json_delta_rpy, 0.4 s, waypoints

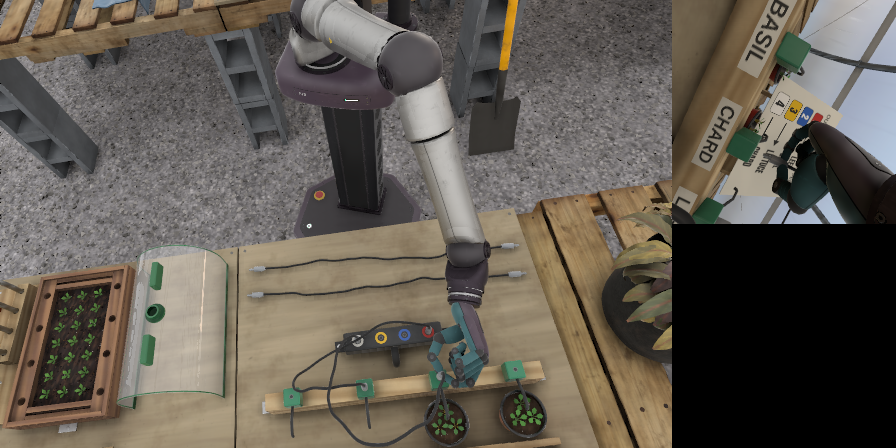R 695 375 148, 82 -53 -21, 55 84 0, 1, tips 19 35 106, 20 55 108, 7 46 62, -11 43 56, -22 42 51. Base. Camera 845 322 958, -44 -22 -87, -26 96 -11

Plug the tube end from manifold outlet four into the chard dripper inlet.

{"arm": {"position": {"x": -1.4, "y": 0.5, "z": -13.7}, "rotation": {"roll": 2.0, "pitch": 0.9, "yaw": 0.0}, "thumb": {"thumb_x": 0.9, "thumb_y": 8.2, "thumb_z": -4.1}, "index": {"index_x": 0.8, "index_y": -8.6, "index_z": -5.6}, "middle": {"middle_x": 0.0, "middle_y": -0.5, "middle_z": -0.5}, "ring": {"ring_x": 0.2, "ring_y": -0.4, "ring_z": 0.1}, "little": {"little_x": 0.7, "little_y": -0.7, "little_z": 0.0}}, "base": {"forward": 0.4, "left": -0.2, "turn_left": 0.0}}
